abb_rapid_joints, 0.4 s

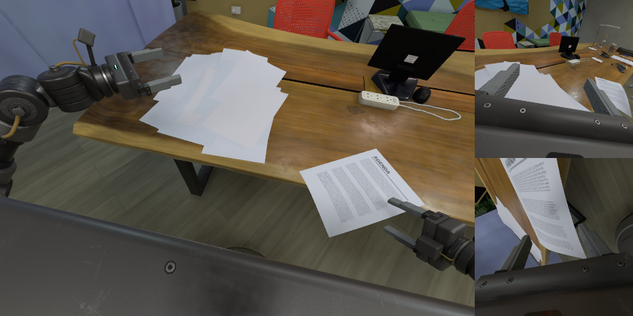R joints 78 98 -128 139 3 -12 -26, 346 -352 37, 64 49 -59, -54 -27 -80, 80. L joints 15 58 3 129 -38 0 -105, 519 278 270, 69 -72 -7, -73 -68 -5, 110. Torso joints 645. Camera 117 15 547, 53 11 -84, 21 -98 0
T_ROB_R: MoveAbsJ [78.3,98.3,-128.4,138.7,3.5,-12.2,-26.4], vmax, fine, tool0;
T_ROB_R: g_MoveTo 80.0;
T_ROB_L: MoveAbsJ [15.0,58.5,2.9,129.0,-38.3,-0.3,-104.5], vmax, fine, tool0;
T_ROB_L: g_MoveTo 110.0;
Set_torso [644.6];

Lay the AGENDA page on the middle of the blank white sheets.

T_ROB_R: MoveAbsJ [57.2,83.6,-138.2,129.5,50.1,1.3,-44.6], vmax, fine, tool0;
T_ROB_L: MoveAbsJ [15.1,58.5,2.9,129.1,-38.3,-0.4,-104.3], vmax, fine, tool0;
Set_torso [643.5];
